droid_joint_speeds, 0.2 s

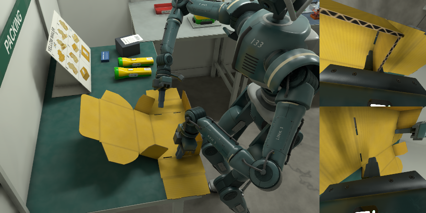R joints 85 52 -121 111 112 -12 22, 426 -91 859, 22 74 -64, -22 68 70, 0. L joints 42 44 -66 118 43 -88 66, 402 166 818, 25 0 -97, -2 100 0, 2. Torso joints 402. Base. Camera 603 864 1737, -13 -73 -67, -98 18 -1

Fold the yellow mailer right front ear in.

[-0.49, 0.34, 0.66, -0.15, 0.68, -0.61, -0.76, 1.00, 0.01, 0.00, 0.01, 0.02, 0.01, -0.02, 0.00, 1.00, -0.006, 0.000, 0.000, 0.00]
